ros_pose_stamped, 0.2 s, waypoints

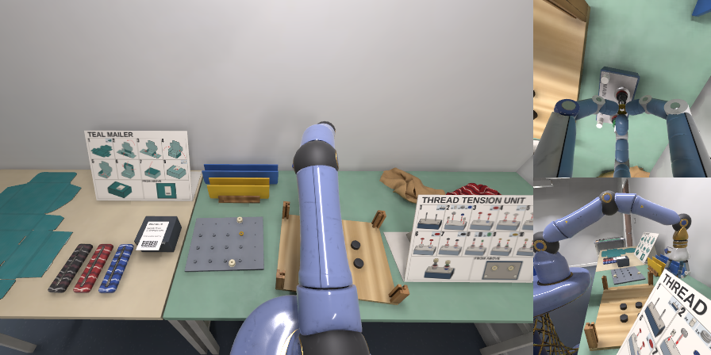R 600 -271 99, -1 -1 -100, 79 -61 -1, 12, tips 0 -14 132, 12 7 132, -12 6 132. Base. Camera 19 126 789, 69 -22 -69, -31 -95 0
pose: {position: {x: 0.6001, y: -0.2708, z: 0.0989}, orientation: {x: -0.898, y: -0.440, z: 0.008, w: 0.001}}
gripper: {position: 0.0118}
thumb: {thumb_x: 0.0000, thumb_y: -0.0143, thumb_z: 0.1323}
index: {index_x: 0.0124, index_y: 0.0068, index_z: 0.1322}
middle: {middle_x: -0.0115, middle_y: 0.0064, middle_z: 0.1324}
base: {forward: 0.0000, left: 0.0000, turn_left: 0.000}

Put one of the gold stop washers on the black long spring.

pose: {position: {x: 0.5997, y: -0.2727, z: 0.0936}, orientation: {x: -0.898, y: -0.440, z: 0.007, w: 0.000}}
gripper: {position: 0.0000}
thumb: {thumb_x: 0.0000, thumb_y: -0.0120, thumb_z: 0.1309}
index: {index_x: 0.0084, index_y: 0.0050, index_z: 0.1300}
middle: {middle_x: -0.0076, middle_y: 0.0044, middle_z: 0.1295}
